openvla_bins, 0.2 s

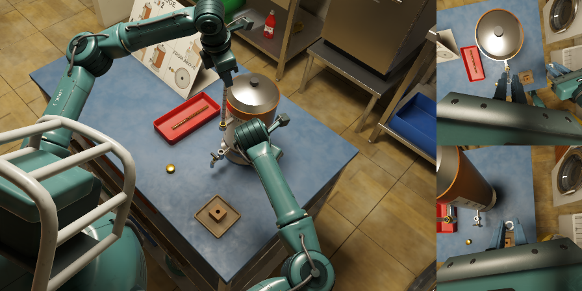R 120 30 1015, 23 25 94, 79 52 -33, 17. L 23 -169 981, 20 50 84, 33 78 -54, 11. Base. Camera 1120, 3 -57 -82

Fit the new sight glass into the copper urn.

128 128 128 128 128 128 27 128 130 131 128 128 128 19 128 128 128
